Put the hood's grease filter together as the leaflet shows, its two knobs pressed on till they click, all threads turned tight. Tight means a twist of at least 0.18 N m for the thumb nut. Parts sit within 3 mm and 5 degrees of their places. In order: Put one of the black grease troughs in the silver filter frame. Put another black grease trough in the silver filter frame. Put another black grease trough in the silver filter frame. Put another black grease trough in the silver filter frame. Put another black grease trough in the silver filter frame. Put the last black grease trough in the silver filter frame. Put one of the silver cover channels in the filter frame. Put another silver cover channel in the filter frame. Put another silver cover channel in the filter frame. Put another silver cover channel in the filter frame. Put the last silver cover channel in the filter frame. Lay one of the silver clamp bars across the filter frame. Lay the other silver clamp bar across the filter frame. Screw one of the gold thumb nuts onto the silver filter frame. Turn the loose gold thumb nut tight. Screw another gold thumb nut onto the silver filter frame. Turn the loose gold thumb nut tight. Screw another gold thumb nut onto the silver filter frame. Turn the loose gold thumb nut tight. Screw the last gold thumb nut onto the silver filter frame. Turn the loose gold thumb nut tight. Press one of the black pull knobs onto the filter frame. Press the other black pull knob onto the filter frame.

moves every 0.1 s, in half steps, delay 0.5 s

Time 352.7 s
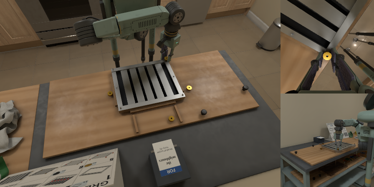C557 R537649412500600500430500571024e449596390

R500502500500394502500e511516486
R500502500498392502500e508508491
R500500500500392500500e502502498
R500500500500394500500e500500500
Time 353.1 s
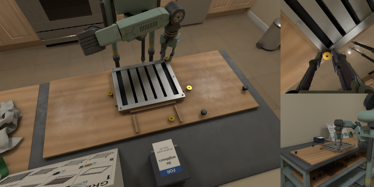C557 R537649412500600500404500526031e453606383

R500500500500394500500e498498502
R500500500500392500500e497494503
R500500500500392500500e497494503
R500500500500392500500e503506497
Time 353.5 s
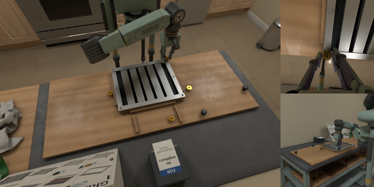C557 R537649412500600500409500459031e455609381

R500500500500392500500e500504498
R500500500500394500500e500500500
R500498500500394500500e498496502
R500500500500394500500e497496503
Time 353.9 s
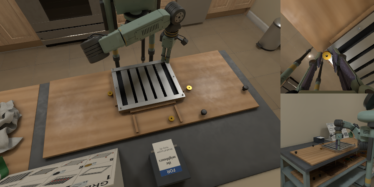C557 R537649412500600500475500403031e454608381

R500500500500392500500e498498502
R500500500500392500500e503506497
R500500500500392500500e500504498
R500500500500394500500e500500500
